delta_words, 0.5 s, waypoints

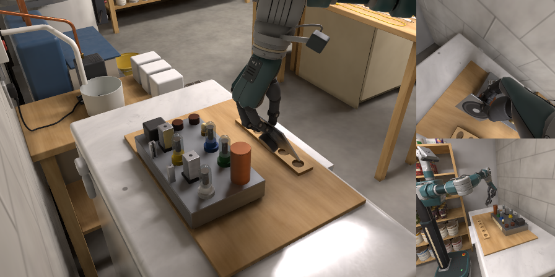R 100 421 611, 34 92 19, -80 39 -46, 0, tips 15 43 123, 24 56 125, 6 57 125, -10 41 57, -22 41 52. Base. Camera 652, -3 60 80, 100 4 0

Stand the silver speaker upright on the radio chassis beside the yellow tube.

R left 114 up 38 away 32 tipnear 9 tipleft 16t503520491i498491496m499490495r500501499l500500499 B500500500
